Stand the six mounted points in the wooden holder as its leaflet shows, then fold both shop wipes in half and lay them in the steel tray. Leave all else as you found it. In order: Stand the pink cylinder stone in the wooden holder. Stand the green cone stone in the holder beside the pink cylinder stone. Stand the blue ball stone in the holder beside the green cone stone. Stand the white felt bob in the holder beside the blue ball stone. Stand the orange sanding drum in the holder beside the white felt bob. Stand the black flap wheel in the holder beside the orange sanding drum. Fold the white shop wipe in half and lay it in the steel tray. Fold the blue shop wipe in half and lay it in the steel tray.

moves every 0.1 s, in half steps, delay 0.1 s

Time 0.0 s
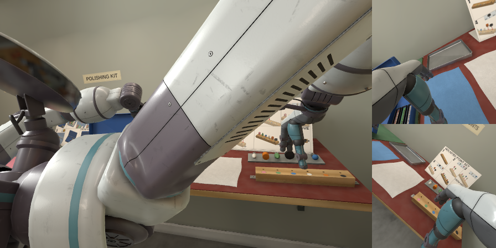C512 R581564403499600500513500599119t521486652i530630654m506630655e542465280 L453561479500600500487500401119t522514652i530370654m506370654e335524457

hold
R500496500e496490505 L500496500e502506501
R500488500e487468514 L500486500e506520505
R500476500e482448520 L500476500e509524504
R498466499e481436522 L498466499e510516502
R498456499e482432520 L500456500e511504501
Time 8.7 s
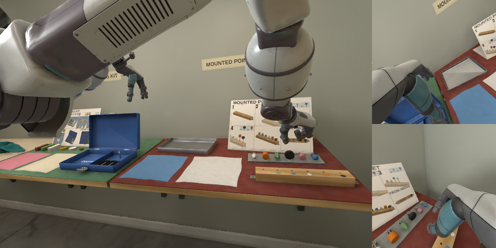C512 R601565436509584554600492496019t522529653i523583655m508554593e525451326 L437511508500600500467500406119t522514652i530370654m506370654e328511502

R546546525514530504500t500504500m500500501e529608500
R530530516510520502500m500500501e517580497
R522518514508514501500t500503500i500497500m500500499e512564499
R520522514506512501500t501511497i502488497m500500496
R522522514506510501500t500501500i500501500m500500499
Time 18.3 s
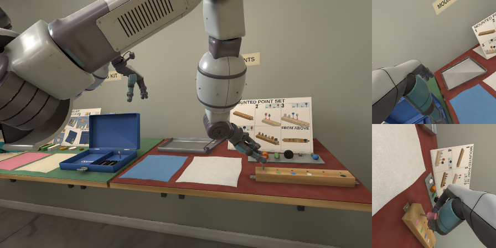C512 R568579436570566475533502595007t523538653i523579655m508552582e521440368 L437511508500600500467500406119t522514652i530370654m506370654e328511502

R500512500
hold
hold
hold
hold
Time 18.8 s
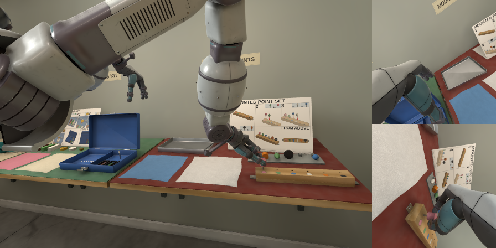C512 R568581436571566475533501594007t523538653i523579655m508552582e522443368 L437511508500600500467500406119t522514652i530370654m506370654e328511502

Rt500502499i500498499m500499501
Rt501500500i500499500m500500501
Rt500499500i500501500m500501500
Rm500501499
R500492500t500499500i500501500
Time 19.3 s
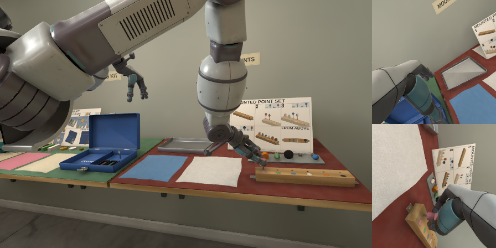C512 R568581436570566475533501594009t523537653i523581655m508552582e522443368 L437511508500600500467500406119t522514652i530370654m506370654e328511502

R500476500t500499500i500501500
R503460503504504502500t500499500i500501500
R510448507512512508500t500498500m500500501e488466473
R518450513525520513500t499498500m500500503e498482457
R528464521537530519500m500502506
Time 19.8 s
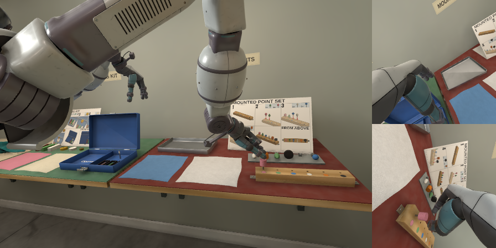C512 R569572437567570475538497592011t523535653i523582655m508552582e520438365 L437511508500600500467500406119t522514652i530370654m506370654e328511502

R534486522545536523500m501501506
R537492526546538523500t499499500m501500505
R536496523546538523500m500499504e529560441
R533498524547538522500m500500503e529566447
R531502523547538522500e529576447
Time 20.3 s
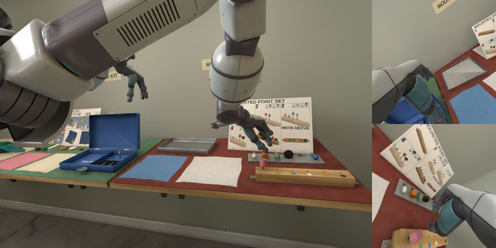C512 R577570444544589490569474568013t522534653i523582655m509552590e526447348 L437511508500600500467500406119t522514652i530370654m506370654e328511502

R534506522547538522500m500501502e526580448
R535512520547538522500m500501502
R533516519547538522500
R532518521547538522500m500501501
R529522522547538522500e511562490
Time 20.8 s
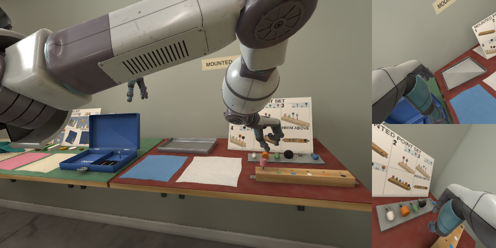C512 R585572451526595518592470525014t521534653i523582655m509554592e532468336 L437511508500600500467500406119t522514652i530370654m506370654e328511502

R529524522549538522500e507540503
R528528521548536524500
R528530521546536523500
R526530521544536520500
R520524518536530517500
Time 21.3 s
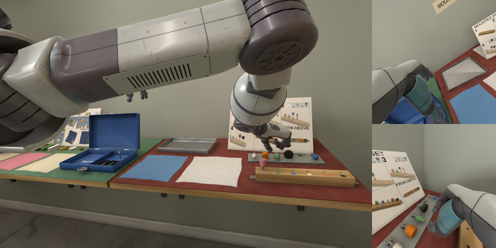C512 R592579458519584550598489481014t521534653i523582655m509554593e534480338 L437511508500600500467500406119t522514652i530370654m506370654e328511502

R514518513525520512500
R507508508515512507500
hold
hold
R500500500
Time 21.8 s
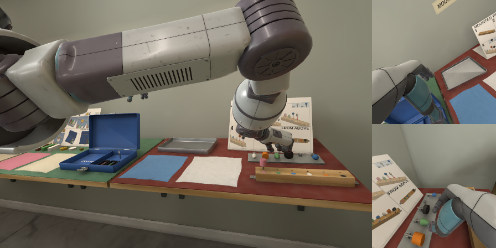C512 R595582460521576561594500467014t521534653i523582655m509554593e535482342 L437511508500600500467500406119t522514652i530370654m506370654e328511502

hold
hold
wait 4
R498498499
hold
R500500500
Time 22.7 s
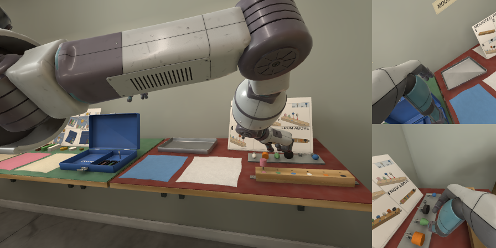C512 R595582460521577561594500467014t521534653i523582655m509554593e535482342 L437511508500600500467500406119t522514652i530370654m506370654e328511502

hold
hold
R503504512
R508510526
R512520541500502500500
R513530548e499508570 Le500498500
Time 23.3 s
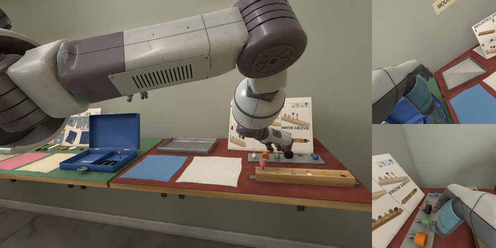C512 R596583464521576561594500467014t521534653i523582655m509554593e535481346 L437511508500600500467500406119t522514652i530370654m506370654e328511502

R511536543500502500500e497518560
R508538526e497516549
R505532513500502500500e498514534
R503526503e498510523
R500516500
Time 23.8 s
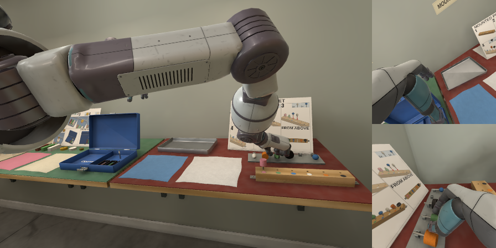C512 R599592472522577560594500465014t521534653i523582655m509554593e535483361 L437511508500600500467500406119t522514652i530370654m506370654e328511502

hold
hold
hold
Rt499502500i500497500
Rt499503500i500495500
Rt499503500i500495500
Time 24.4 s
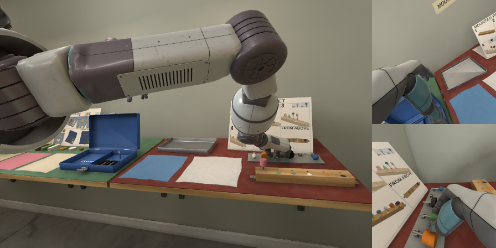C512 R599593472522577560594500465013t522535653i523582655m509554593e535484362 L437511508500600500467500406119t522514652i530370654m506370654e328511502

Rt499503501i500499500
Rt500503499i501495498
R500502500t501508498i502490497m500500496
hold
Rt500504499i500494499
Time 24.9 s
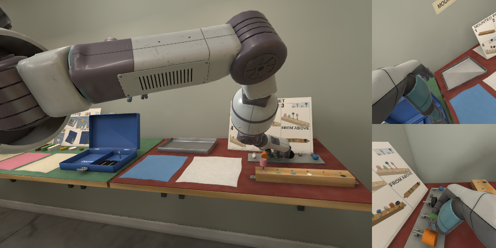C512 R599593472522577560594500465008t522538653i524579655m509554592e535484363 L437511508500600500467500406119t522514652i530370654m506370654e328511502

R500492500498498499500i500495499m500500496
R500478500496496498500m500500496
R499458497489492495500m500500496
R496438489479484488500t500506499i501493499m500500496
R490432478468474483500m500500496
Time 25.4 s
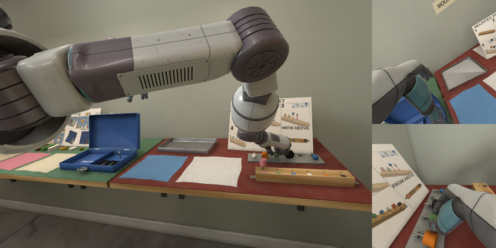C512 R599589472522578558595497468008t522538653i523578655m509554585e535482360 L437511508500600500467500406119t522514652i530370654m506370654e328511502

R484444468459466479500t501506499m500500496
R480460462455464477500m500501497
R479472460454464477500t501507498i501493498m500501498
R479478460454462477500t501509497i501492497e494468469
R477482459454462477500t502510497i502490497m500501499
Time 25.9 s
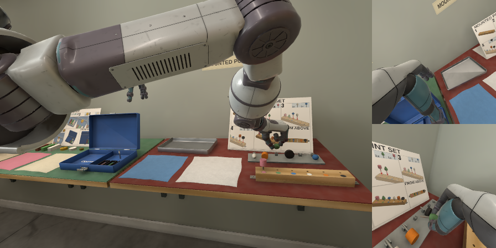C512 R595576462524591533597474502008t521538653i523578655m509555580e534473349 L437511508500600500467500406119t522514652i530370654m506370654e328511502

R476482456454464477500t502509498i501492498
R476484456454464477500t502507498i501493498m500500499
R476488456454462477500t501506499i500494499e485442500
R473490457453462478500t501505499e480430511
R473490457453464478500t501506499e476428518
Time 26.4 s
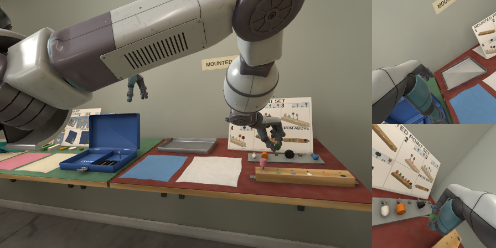C512 R589572450538593503581466548009t522538653i523578655m509556579e531462343 L437511508500600500467500406119t522514652i530370654m506370654e328511502

R473494457454464477500e474428528
R475498458454464477500i501494498m500500501
R475502458454464477500t501508498i501492498
R477514459453466478500t501507498i501494498m500501500
R480522467456468480500t501506499e478464558
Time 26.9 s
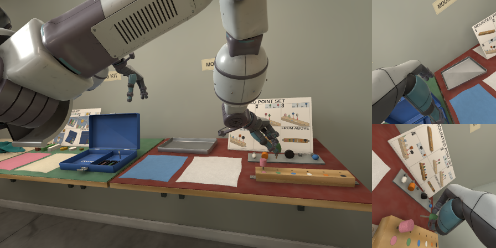C512 R583570439557581483555478581009t522538653i523578655m509556579e525445350 L437511508500600500467500406119t522514652i530370654m506370654e328511502

R486530478465474484500t501507498i501493498e487482553
R493532492478484490500t501506499i501494499m500499500e498502539
R497524497489492495500i501495499e501508522
Rm500499501e499504511
R500502500
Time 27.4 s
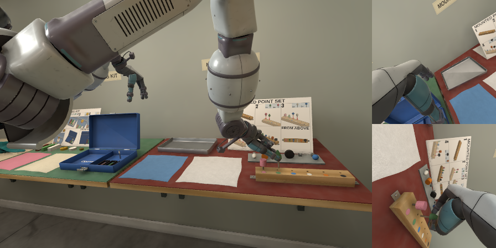C512 R580576432573564476532499595009t522538653i524578655m509556579e523441361 L437511508500600500467500406119t522514652i530370654m506370654e328511502

R499498502499500502500
hold
R500500500500500500500
Rm499498501
hold
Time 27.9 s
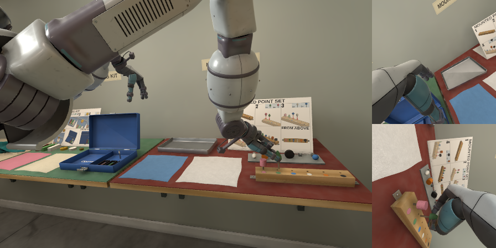C512 R580576432572565476532500595008t522538653i524578655m509555580e522441361 L437511508500600500467500406119t522514652i530370654m506370654e328511502

Rm499498501
Rm499498502
hold
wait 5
R499500502500500504500
R499498502501500512500
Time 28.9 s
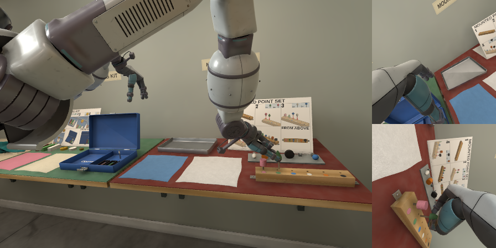C512 R580576432572565476532500595007t522538653i524578655m507552582e522441361 L437511508500600500467500406119t522514652i530370654m506370654e328511502

R499498502500500513500
R499498502500500513500
R502502501
R504506502
R505508502
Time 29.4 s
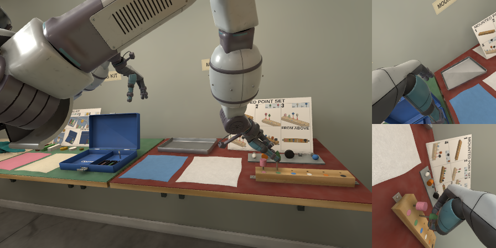C512 R579576432566571476532502595007t522538653i524578655m507552582e522439359 L437511508500600500467500406119t522514652i530370654m506370654e328511502

R505508502
R503506499
R499506497
hold
hold
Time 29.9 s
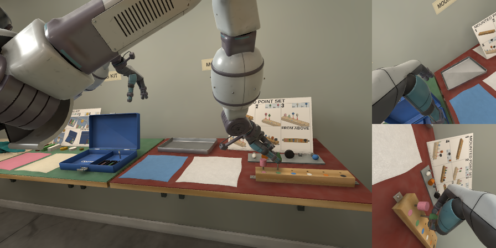C512 R580578432566571476532502595007t522538653i524578655m507552582e523441359 L437511508500600500467500406119t522514652i530370654m506370654e328511502

hold
R499504502
R500510500
R500516500
R500516500
R500516500e505510504
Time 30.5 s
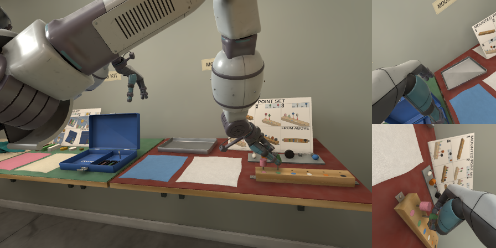C512 R580580432566571476532502595007t522538653i524578655m507552582e524443359 L437511508500600500467500406119t522514652i530370654m506370654e328511502

R500514500
hold
hold
hold
hold
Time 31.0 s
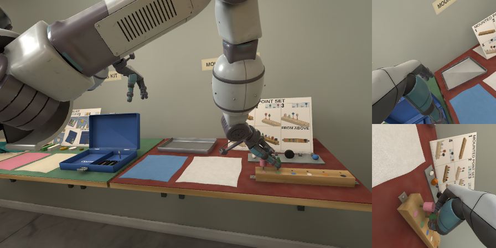C512 R580583433566571476532502595007t522538653i524578655m507552582e524445360 L437511508500600500467500406119t522514652i530370654m506370654e328511502

hold
R500502500
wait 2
Rt500503499i500497499m500499501
Rt501500500i500499500m500499500
Rt500499500i500501500m500501500
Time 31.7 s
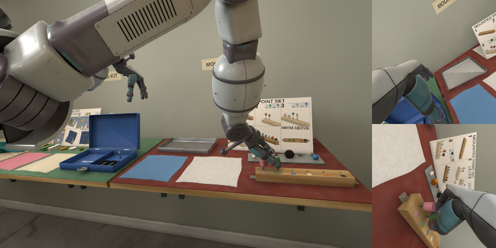C512 R580583433566571476532502595007t522538653i524578655m507552582e524445360 L437511508500600500467500406119t522514652i530370654m506370654e328511502

Rm500501499
Rt500499500i500501500
Rt500498500i500501500
Rt500496500i499503500
Rt500497500
Rt500499500m501500503
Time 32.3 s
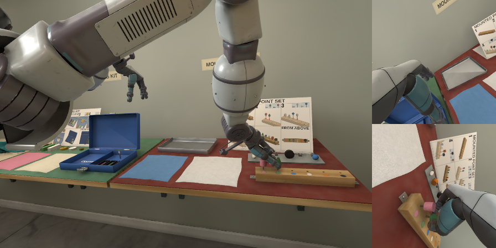C512 R580583432566571476532502595010t522535653i524580655m507552582e525445360 L437511508500600500467500406119t522514652i530370654m506370654e328511502

hold
R500492500m501502506
R500478500m500501506
R505460502505504502500
R515448505512510508500m500500503e486466478
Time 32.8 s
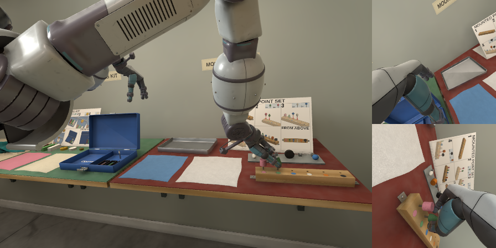C512 R580581432566571476531502595014t522534653i523583655m509553588e524444359 L437511508500600500467500406119t522514652i530370654m506370654e328511502

R532450506523520513500m500501503
R548466511534532518500
R560484512543538522500m500501502
R564492514545540523500e526554439
R563496511545540523500e525560445
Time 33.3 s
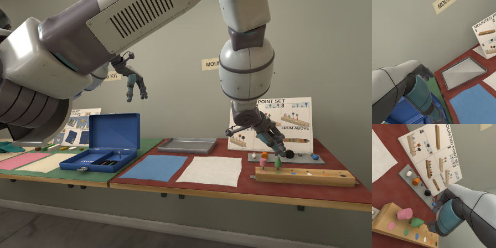C512 R589572435552584483552485584014t522534653i523583655m508554592e525444348 L436511508501600500467500406119t522514652i530370654m506370654e328511502

R560498512545540521500e526572448
R559502511545540521500e525580450
R559506511545540521500e523584455
R560508512547540522500e521590459
R560514512547540522500e519592469
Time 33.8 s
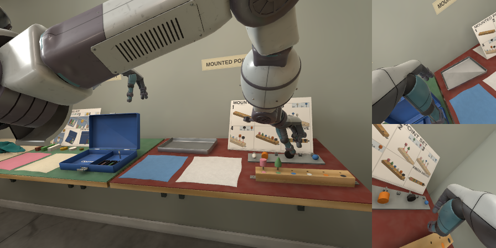C512 R603572438532595502580471553014t522534653i523583655m509554592e530462335 L437511508501600500467500406119t522514652i530370654m506370654e328511502

R559518509545538521500
R558520509545538521500e511560501
R557520510545540521500e509540519
R553522513544540520500e506526529
R550526512542538519500
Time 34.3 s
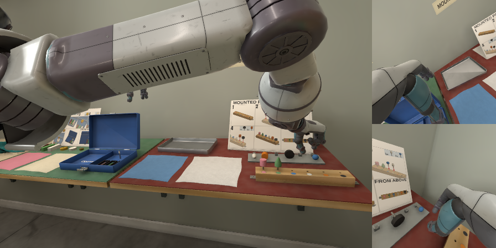C512 R620576443519591537598479503014t522534653i523583655m509554592e534479333 L437511508500600500467500406119t522514652i530370654m506370654e328511502

R547526513542536519500
R542524510534530518500
R529516509524522511500
R515508507515512507500
hold
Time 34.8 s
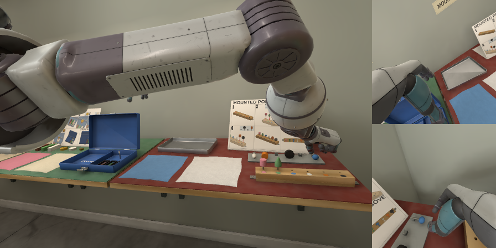C512 R631581446519579558596498471014t522534653i523583655m509554592e535483343 L437511508500600500467500406119t522514652i530370654m506370654e328511502

R500498500
hold
hold
hold
R505506513
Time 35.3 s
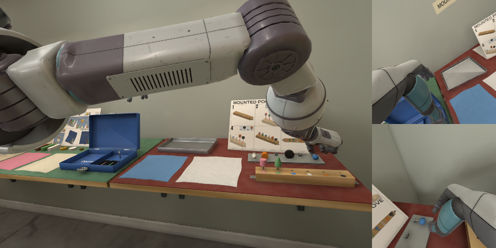C512 R632582446520577561595501468014t522534653i523583655m509554592e535484343 L437511508500600500467500406119t522514652i530370654m506370654e328511502

R510512526
R516518542498498499500
R519526550498496499500
R514532546
R508538530
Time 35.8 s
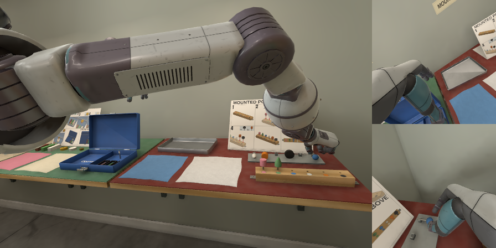C512 R636586455519577561595500470014t522534653i523583655m509554592e535484357 L437511508500600500467500406119t522514652i530370654m506370654e328511502

R504534515500500500500
R502528505
hold
R501504498
hold
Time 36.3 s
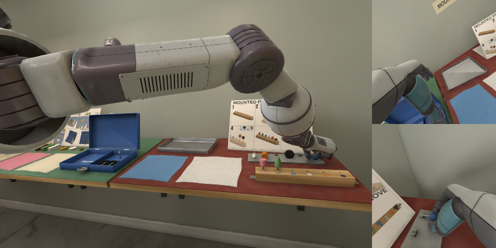C512 R637593458519577561595500470014t522534653i523583655m509554592e534489366 L437511508500600500467500406119t522514652i530370654m506370654e328511502

R500502500
Rt499502500i500496499
Rt500505500i501493500
R500500500
Rt500505500i501495500
Rt500503499i501496498
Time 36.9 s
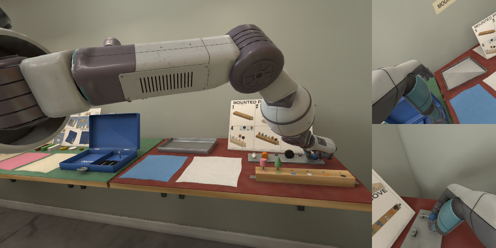C512 R637593458519577561595500470010t522536653i523579656m509554592e534489366 L437511508500600500467500406119t522514652i530370654m506370654e328511502

Rt500508498i501491497m500500497
Rt501513496i502486495m500500496
Rt501514496
R500498500t501514496i502486496m500500496
R500486500496498498500m500500496
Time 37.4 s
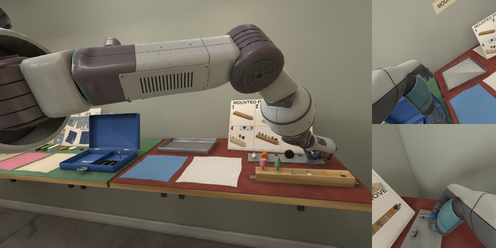C512 R637593458519577561595500470008t522537653i524577655m509554589e534489366 L437511508500600500467500406119t522514652i530370654m506370654e328511502

R498468499493494497500m500500496
R491446496484488491500m500500496
R483434488475480487500e500440471
R469436481464472482500m500500496e496434465 Le500502500
R457450474458466476500e493434462
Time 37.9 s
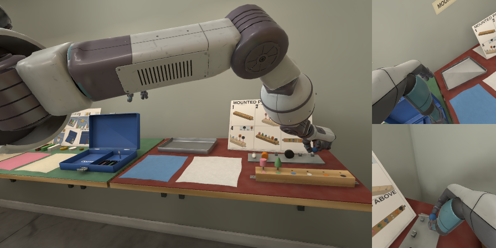C512 R635584457519582554597492479008t522538653i524577655m509554583e534481362 L437511508500600500467500406119t522514652i530370654m506370654e328511502

R450464470454464475500e492442459
R448472470454462477500m500501498e491444467
R447480467454462477500e488442479
R447480467454462477500
R444484468452464476500
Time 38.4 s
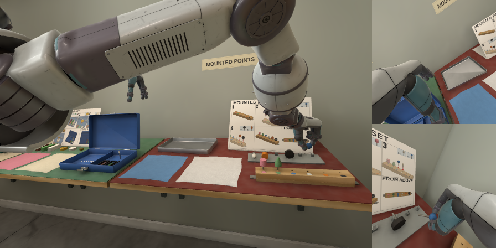C512 R621574447526594521592469524008t522538653i523577655m509555579e532465352 L437511508500600500467500406119t522514652i530370654m506370654e328511502

R444484468452464476500
R444486468454464477500e474430519
R443490465454464477500e471428526
R443494465454464477500e469432534
R444496468452464476500e467436540
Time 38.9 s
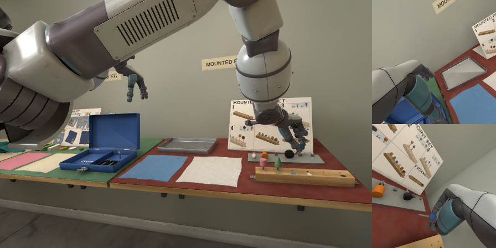C512 R608570439543590495573469561008t522538653i523577655m509555579e526448353 L437511508500600500467500406119t522514652i530370654m506370654e328511502

R444502468452464476500e468444547
R448506470454464477500e468452551
R455516473455466477500e472466556
R462530476461470480500e482486558
R479532488471478487500
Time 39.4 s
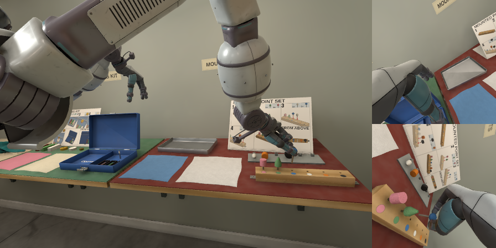C512 R595570430566572478542489590008t522538653i523577655m509555579e519436364 L437511508500600500467500406119t522514652i530370654m506370654e328511502

R493528497484488493500
R498520499
R500506500498498499500
hold
hold
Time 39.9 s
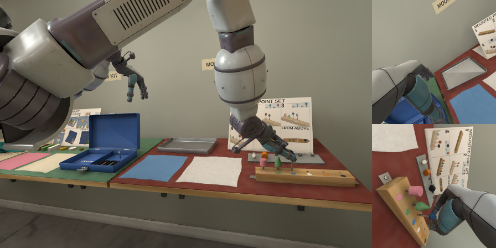C512 R592576428573564476531500595008t522538653i523577655m509555579e519437371 L437511508500600500467500406119t522514652i530370654m506370654e328511502

hold
hold
Rt502514496m499498502
hold
hold
Rm500498502
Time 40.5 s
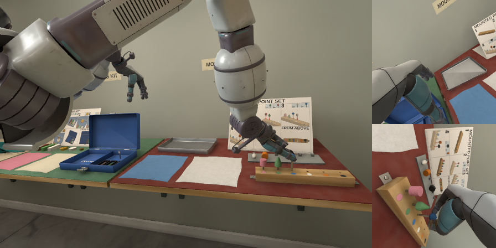C512 R592576428573564476531500595007t522538653i523577655m508554580e519437371 L437511508500600500467500406119t522514652i530370654m506370654e328511502

hold
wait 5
R499502497
R501504498
R504506500
R505508502
